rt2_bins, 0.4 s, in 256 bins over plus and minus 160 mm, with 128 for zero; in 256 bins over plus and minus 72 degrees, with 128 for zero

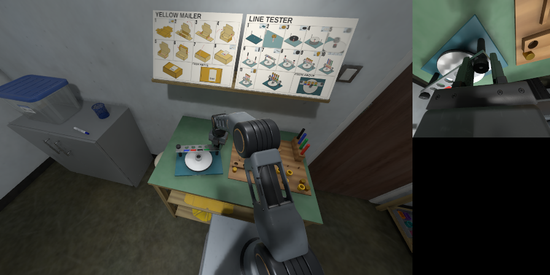R 552 238 110, 1 0 -100, -19 -98 0, 34. Base. Camera 16 185 773, 65 15 -74, 22 -98 0

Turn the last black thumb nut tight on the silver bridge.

0 128 128 128 127 129 214 161 128 128 128
